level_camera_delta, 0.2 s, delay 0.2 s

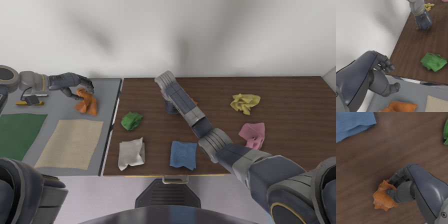R 75 613 412, 70 65 30, -59 76 -26, 3, tips 16 39 124, 21 58 126, 2 56 126, -13 50 122, -27 51 109. L -363 471 392, 19 97 15, -75 24 -61, 36, tips 15 -21 124, 21 -72 125, 4 -72 125, -12 -72 122, -28 -74 109. Base. Head 0 57. Camera 1471, 0 84 54, 100 0 0

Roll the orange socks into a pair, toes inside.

R501498501509500481497t505537479i498474488m502487494r500499500l500499500 L500500500500500500499t500500500i501501499m500501499r500500500l500500500
